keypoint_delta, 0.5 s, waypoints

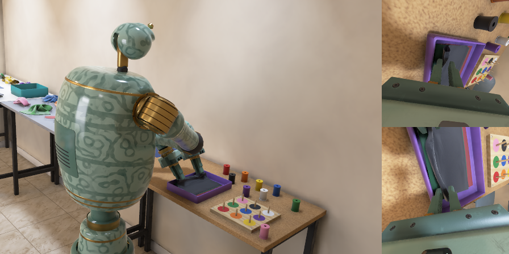R 11 721 1651, 54 82 -20, 61 -54 -57, 16. L 98 721 1743, 41 83 -37, 61 -55 -57, 16. Base. Camera 754, 2 28 96, 100 -8 0

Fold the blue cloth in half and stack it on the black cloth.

R494491504 L495492505499500499499500499 B500500500
